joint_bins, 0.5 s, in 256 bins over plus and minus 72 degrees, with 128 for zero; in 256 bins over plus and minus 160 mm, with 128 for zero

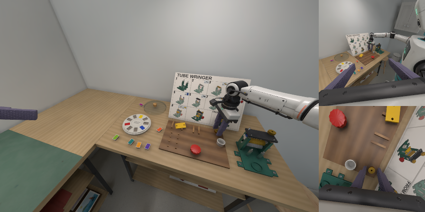R joints 90 32 -99 60 -85 82 -66, 596 -273 28, 0 0 -100, 100 7 0, 40. L joints -29 56 83 127 -39 91 -12, 261 299 341, 44 -82 -38, -80 -54 25, 128. Torso joints 304. Base. Camera 157 9 489, 81 9 -58, 11 -99 0

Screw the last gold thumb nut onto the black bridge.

128 128 128 128 128 128 128 1 128 128 128 128 128 128 128 255 128 128 128 128
